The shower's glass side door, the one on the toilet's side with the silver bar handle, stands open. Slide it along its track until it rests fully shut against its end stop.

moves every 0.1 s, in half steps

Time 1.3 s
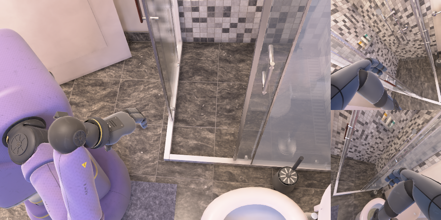C561 R452679334500600500577500564083t517489604i526592607m507592607e431693271 L423649433501600499423500437083t517511604i526408607m507408607e346636456

R497496500t500501500i500499500m500499500 L496498501
R500502500504500499500t500511501i500488500m500488500
R504508502510500497500
R510516500516500495500t500514501i500489500m500489500
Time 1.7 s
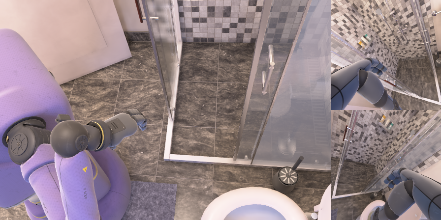C561 R453681335501600505577495564067t517499605i526582607m507582607e428694270 L423649433500600499423500437083t517511604i526408607m507408607e346636456

R516522500523502494500t500506500i500496500m500496500e453536468
R521528501529502494500t500506500i500495500m500495500e453550471
R524530501532500495500t500501500i500499500m500500499e453550477 L497498500
R528532503532500495500t500510500i500494500m500497500e452554482 Le503504500
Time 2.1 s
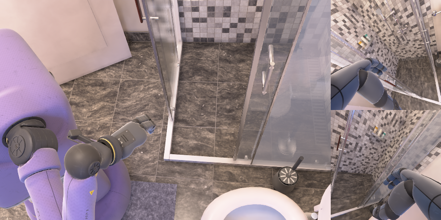C561 R458687335505596526577479561057t517505606i526577607m507577607e418703264 L423649433500600499423500437083t517511604i526408607m507408607e346636456

R531534506535500495500t500501500i500499500m500499500e453554487
R536536509536500497500t500511500i500492500m500496500
R539538510536500499500t500497500i500499500m500499500
R541538513536500499500
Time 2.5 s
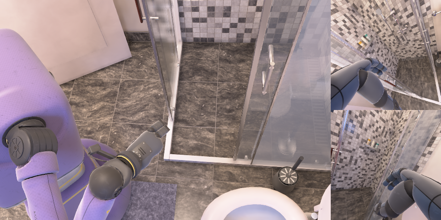C561 R467695338506586551576463553048t517510606i526574607m507574607e408714262 L423649433501600499423500437083t517511604i526408607m507408607e346636456

R545536515537500501500i500501500m500501500
R550536516537500504500
R554538518536500507500
R553538521535500508500
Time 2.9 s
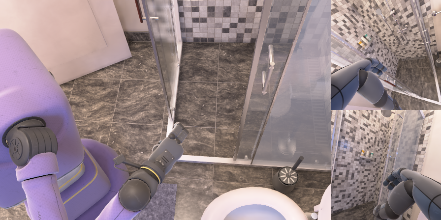C561 R479703343503569572578453542053t517506606i526574607m507574607e406720263 L423649433501600499423500437083t517511604i526408607m507408607e346636456

R556536524533502509500e522510511
R557532526532502510500e533506515
R557530526527502511500e539510520
R556528527526502513500e542512523
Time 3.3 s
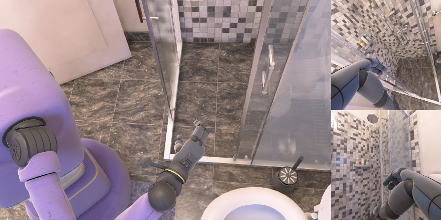C561 R491710348498552585582452531053t517506606i526574607m507574607e412723266 L423649433501600499423500437083t517511604i526408607m507408607e346636456

R554526528526502513500e547508526
R554524528523504512500
R551520528521504514500
R548518528519504513500
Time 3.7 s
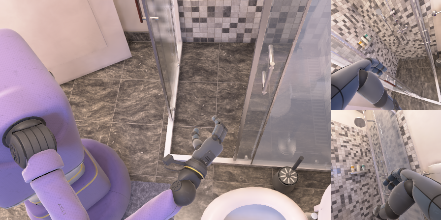C561 R504715354495536593587456521053t517506606i526574607m507574607e421726272 L423649433501600499423500437083t517511604i526408607m507408607e346636456

R548516528517504515500
R548516528517506515500
R548516530516506513500e535526543
R548516533515508516500
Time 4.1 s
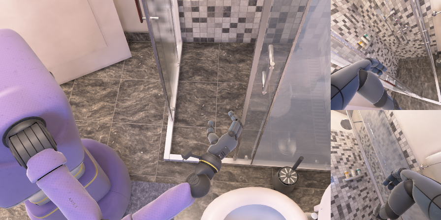C561 R515719361496524597592464513053t517506606i526574607m507574607e430729280 L423649433501600499423500437083t517511604i526408607m507408607e346636456

R551514534515508516500
R553514534515508516500
R555514535515510519500
R560514539514512520500
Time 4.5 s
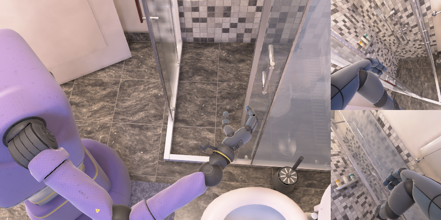C561 R528723368500512599597476503053t517506606i526574607m507574607e438733291 L423649433501600499423500437083t517511604i526408607m507408607e346636456

R564514541514512520500
R568512545513514523500
R570510548515516524500
R564508543512516521500
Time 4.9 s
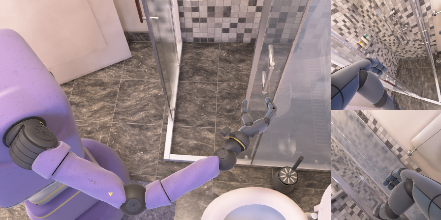C561 R544726377509502600599493492053t517506606i526574607m507574607e447733306 L423649433501600499423500437083t517511604i526408607m507408607e346636456

R550508536508516516500
R532502523504512512500
R512498508
hold
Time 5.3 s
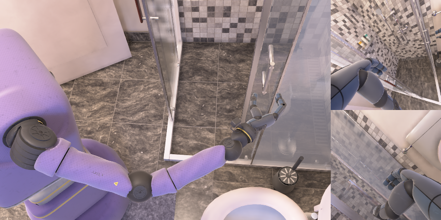C561 R550727381515500599599500485053t517506606i526574607m507574607e451731314 L423649433501600499423500437083t517511604i526408607m507408607e346636456

hold
hold
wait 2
R493492501
R492492499
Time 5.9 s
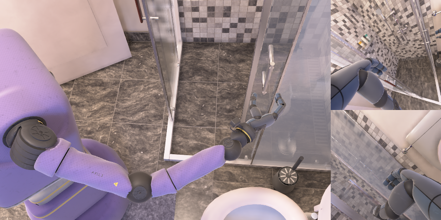C561 R550727381515500599599500485053t517506606i526574607m507574607e451731314 L423649433500600499423500437083t517511604i526408607m507408607e346636456

hold
hold
R498494504t500501500i500499500m500499500
R503490526t500505500i500495500m500495500
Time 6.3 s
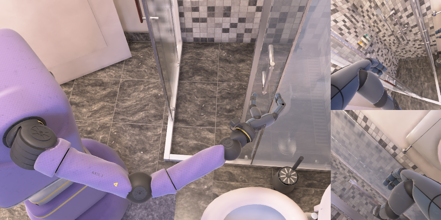C561 R550726382515500599599500485052t517507606i526574607m507574607e451731314 L423649433500600499423500437083t517511604i526408607m507408607e346636456

R506490549
R508490561t500505500i500495500m500495500
R508492558t500504500i500495500m500495500
R506492549t500504500i500495500m500495500
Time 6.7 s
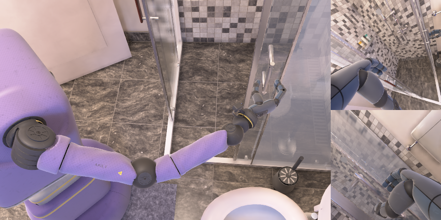C561 R553725394515500599599500485040t517512606i526567607m507567607e454730324 L423649433500600499423500437083t517511604i526408607m507408607e346636456

R502494537t500504500i500495500m500495500
R499494524t500504500i500495500m500495500
R497496513t500504500i500495500m500495500
R495496507t500504500i500495500m500495500
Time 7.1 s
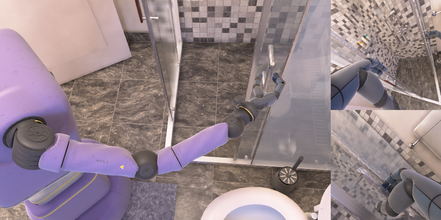C561 R553725398515500599599500485029t517517606i526561607m507561607e455729330 L423649433501600499423500437083t517511604i526408607m507408607e346636456

Rt500504500i500495500m500495500
Rt500504500i500495500m500495500
Rt500505500i500495500m500495500
Rt500505500i500495500m500495500
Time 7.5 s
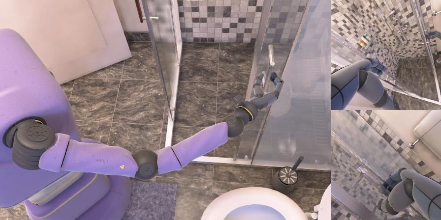C561 R553725398515500599599500485018t517522606i526555607m507555607e455729330 L423649433501600499423500437083t517511604i526408607m507408607e346636456

Rt500505500i500495500m500495500
Rt500505500i500495500m500495500
R492494499t500505500i500495500m500495500e502494493
R477494501t500505500i500495500m500495500e498498473
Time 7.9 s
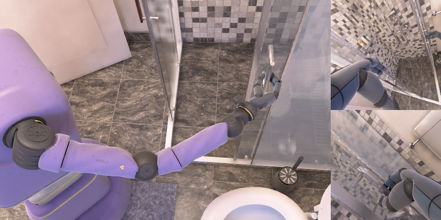C561 R552725398515500599599500485007t517527606i526549607m507549607e455728329 L423649433500600499423500437083t517511604i526408607m507408607e346636456

R457492501t500505500i500495500m500495500e492502449
R431492507t499506500i500498499m500498499
R403490514500498497500t499506500
R383490515i500493497m500493497e492454414
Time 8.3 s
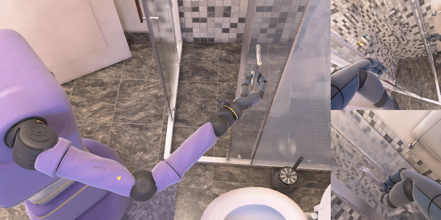C561 R539725399516500599599500484005t516534606i526554609m507554609e454725313 L423649433500600499423500437083t517511604i526408607m507408607e346636456

R376490516t501505498i500488496m500490497e490452428
R375492514t502514493i500482492m500487495e489464445
R376492513500498500500t503522488i500477488m500485494e487478456
R381492512t503525486i500478487m500486493
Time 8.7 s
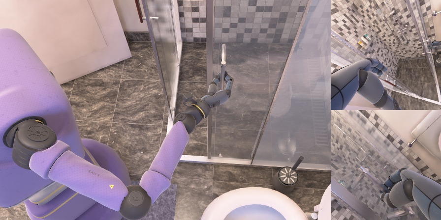C561 R514726402515500599599500485000t517537604i526547607m507547607e451717300 L423649433500600499423500437083t517511604i526408607m507408607e346636456

R382492511i500480488m500488494
R381492509i500481489m500489495
R378490509
R378490509
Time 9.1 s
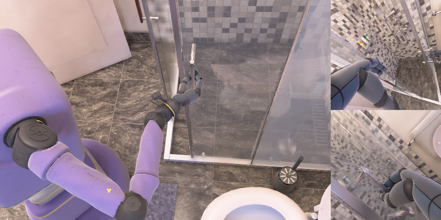C561 R490726405515501599599501485000t517537604i526547606m507547606e449716295 L423649433500600499423500437083t517511604i526408607m507408607e346636456

R384490510
R397490507
R414490506
R436490503
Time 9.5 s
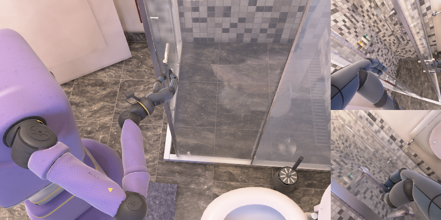C561 R471726407515501599599501485000t517537604i526547606m507547606e448719296 L423649433501600499423500437083t517511604i526408607m507408607e346636456

R452490501
R463490499
R469490500
R470490498
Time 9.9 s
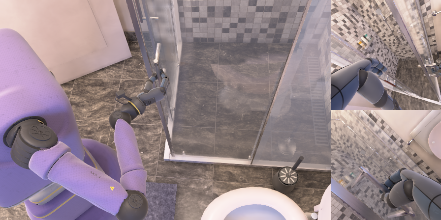C561 R464726407515501599599501485000t517537604i526547606m507547606e448721297 L423649433500600499423500437083t517511604i526408607m507408607e346636456

R476490499
R483490498
hold
hold
R490490498t502515493i500487494m500493497
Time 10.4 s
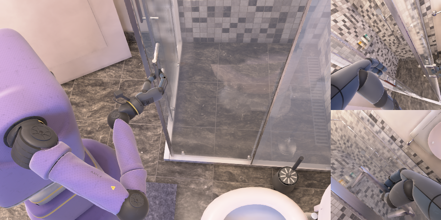C561 R464726408516501599599500484000t517538604i526548607m507548607e448722298 L423649433500600499423500437083t517511604i526408607m507408607e346636456

R492490496t500502499i500498499m500499499
R494490492502500499500t500498500i500502500m500502500
R496490488t500496500i500503500m500503500
R497492471t500492500i500506499m500506499
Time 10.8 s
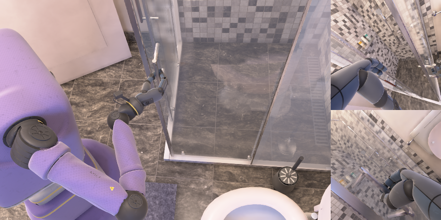C561 R463726407515500599599501485003t516534604i526552608m507552608e448721297 L423649433501600499423500437083t517511604i526408607m507408607e346636456

R499498452t500476500i500518498m500518498
R509506428t501463499i500525497m500526497
R520514414t501470500i500524498m500521499
R531520415t500486500i500512500
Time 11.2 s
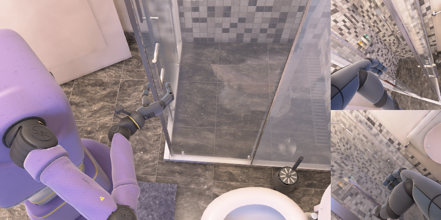C561 R466727393515500599599500485059t517502605i526577606m507577606e442711284 L423649433501600499423500437083t517511604i526408607m507408607e346636456

R537522426t500499500i500503500m500502500
R536520442i500499501m500499501
R530516458t500502500
R517508476
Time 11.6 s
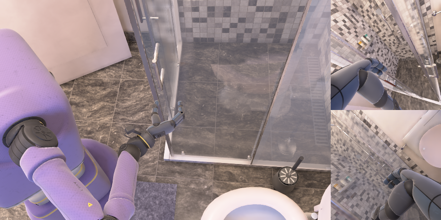C561 R473732380515500599599500485063t517501605i526579607m507579607e437701277 L423649433500600499423500437083t517511604i526408607m507408607e346636456

hold
hold
R497496500
hold
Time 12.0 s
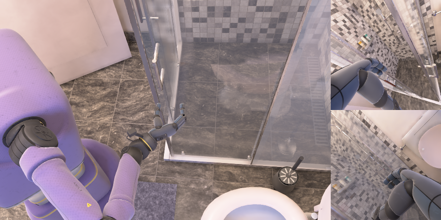C561 R474733379515500599599500485062t517501605i526579607m507579607e437700277 L423649433500600499423500437083t517511604i526408607m507408607e346636456

hold
hold
hold
hold
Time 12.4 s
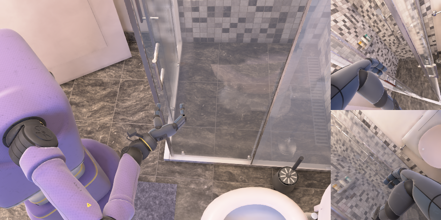C561 R474733378515500599599500485062t517501605i526579607m507579607e437700277 L423649433501600499423500437083t517511604i526408607m507408607e346636456

done
